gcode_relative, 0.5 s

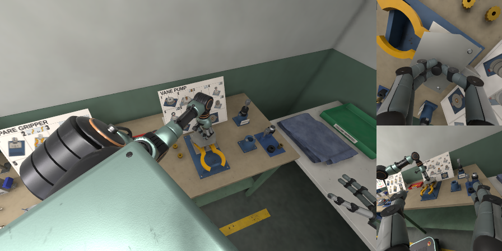R 600 -176 1147, 16 97 -16, 92 -21 -33, 126, tips 0 -75 146, 12 74 147, -12 74 147. L 529 365 986, 1 -11 -99, -5 99 -11, 6, tips 0 11 142, 12 -12 145, -12 -13 145. Base. Head 46 51. Camera 108 55 1701, 44 45 -77, 72 -70 0

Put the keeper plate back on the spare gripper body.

T2 G91 G1 X-0.6 Y-0.6 Z-15.5 A0.0 B0.0 C0.0 S0.0
T2 M100 (thumb) 0.0 0.7 1.2
